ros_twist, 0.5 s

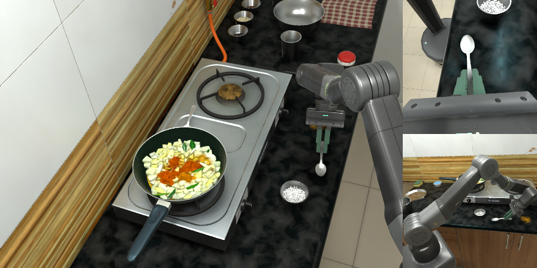R 596 -84 35, -51 35 -78, 57 82 0, 9. Camera -176 535 1172, 65 -20 -74, -39 -92 -9

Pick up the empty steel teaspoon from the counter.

twist: {linear: {x: -0.038, y: 0.059, z: 0.176}, angular: {x: -0.51, y: -0.64, z: -0.27}}
gripper: {position: 0.000}
